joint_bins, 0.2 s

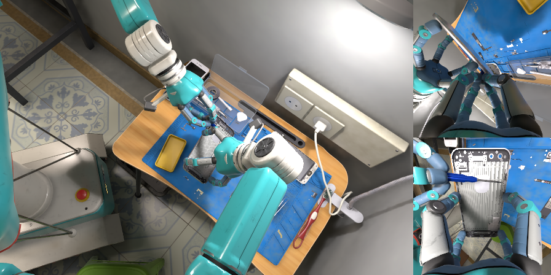R joints 105 52 -72 71 125 -90 134, 571 -143 130, -39 41 -82, -13 -91 -40, 96, tips 0 -55 124, 53 0 124, 0 54 123, -56 0 124. L joints 116 43 -83 102 -115 43 -127, 592 -64 161, 43 -59 -68, -52 46 -72, 4, tips 0 9 123, 9 0 123, 0 -9 123, -10 0 124. Torso joints 43. Base. Camera 474 -329 785, 15 33 -93, 95 -30 5

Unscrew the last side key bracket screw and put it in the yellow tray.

128 128 128 128 128 128 128 163 128 128 128 128 128 128 128 128 128 128 128 128 126 127 130 128 127 130 137 0 128 128 128 128 128 128 128 128 128 128 128 128 128 128 128 128
